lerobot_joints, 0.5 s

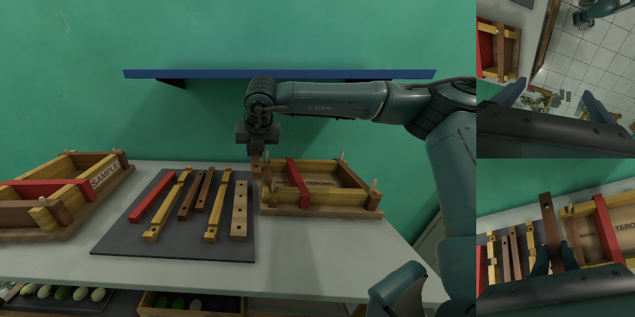R joints 126 49 -110 107 -98 85 81, 523 -265 1015, 48 -23 -85, -44 -90 0, 23. L joints 156 56 -129 76 -61 116 -95, 400 422 1156, 0 -1 -100, -94 34 0, 110. Torso joints 283. Base. Camera 113 -35 1239, 81 -34 -47, -39 -92 0
{"right_j1.pos": 125.5, "right_j2.pos": 48.6, "right_j3.pos": -110.4, "right_j4.pos": 106.6, "right_j5.pos": -97.6, "right_j6.pos": 84.9, "right_j7.pos": 81.1, "right_grip.pos": 21, "left_j1.pos": 155.8, "left_j2.pos": 55.5, "left_j3.pos": -129.2, "left_j4.pos": 76.5, "left_j5.pos": -61.3, "left_j6.pos": 115.6, "left_j7.pos": -94.5, "left_grip.pos": 100, "t1.pos": 283.3, "forward.pos": 0.0, "left.pos": 0.0, "turn_left.pos": 0.0}

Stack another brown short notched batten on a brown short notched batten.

{"right_j1.pos": 123.7, "right_j2.pos": 57.9, "right_j3.pos": -112.0, "right_j4.pos": 108.0, "right_j5.pos": -102.1, "right_j6.pos": 82.1, "right_j7.pos": 74.4, "right_grip.pos": 0, "left_j1.pos": 155.8, "left_j2.pos": 55.5, "left_j3.pos": -129.2, "left_j4.pos": 76.4, "left_j5.pos": -61.3, "left_j6.pos": 115.6, "left_j7.pos": -94.5, "left_grip.pos": 100, "t1.pos": 283.3, "forward.pos": 0.0, "left.pos": 0.1, "turn_left.pos": 0.0}
